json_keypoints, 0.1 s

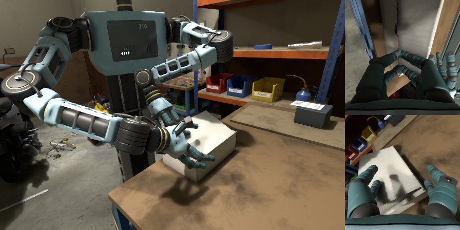R 495 11 956, -5 88 -47, 86 -20 -46, 98, tips 19 -58 131, 19 57 131, -19 58 131, -19 -59 130. L 369 2 943, 59 14 -80, 78 18 60, 0, tips 18 1 128, 19 -7 131, -19 -8 131, -19 1 129. Base. Camera 867 -290 1257, -79 47 -39, 53 85 -6
{"right": {"points": [501.0, -95.3, 1012.6, 443.9, 22.2, 983.8, 546.1, -1.1, 929.0], "thumb": [18.7, -57.8, 131.2], "index": [18.6, 56.7, 131.4], "middle": [-18.6, 57.9, 130.7], "ring": [-18.6, -58.8, 130.1]}, "left": {"points": [298.6, -15.0, 1038.6, 376.6, 3.5, 948.8, 361.1, -0.1, 936.8], "thumb": [18.1, 1.4, 128.1], "index": [18.6, -6.7, 131.5], "middle": [-18.6, -7.9, 130.5], "ring": [-18.6, 0.7, 128.9]}, "base": [0.0, 0.0, 0.000]}

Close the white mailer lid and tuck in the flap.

{"right": {"points": [500.0, -95.7, 1011.0, 442.4, 21.5, 981.8, 545.1, -1.3, 927.6], "thumb": [18.7, -58.0, 131.2], "index": [18.6, 57.1, 131.4], "middle": [-18.6, 57.6, 130.8], "ring": [-18.6, -57.8, 131.2]}, "left": {"points": [300.1, -14.8, 1038.4, 377.9, 3.8, 948.4, 362.3, 0.1, 936.4], "thumb": [18.3, -26.6, 106.2], "index": [18.6, 40.3, 86.0], "middle": [-18.6, 37.5, 88.2], "ring": [-18.6, -39.7, 88.7]}, "base": [-0.1, 0.1, 0.000]}
